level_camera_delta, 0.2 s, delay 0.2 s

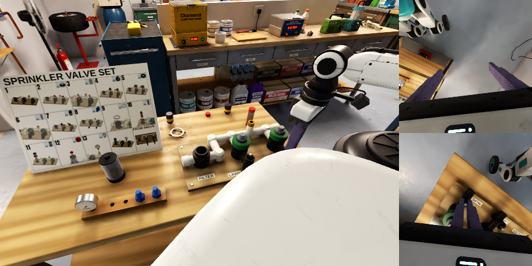R 288 405 392, 0 100 0, -74 0 -67, 8. L -494 150 -244, 0 100 0, -64 0 -77, 128. Base. Head -50 42. Camera 488, 0 67 74, 100 0 0

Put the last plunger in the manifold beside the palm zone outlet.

R500500500500500500542 B500500500 E501500
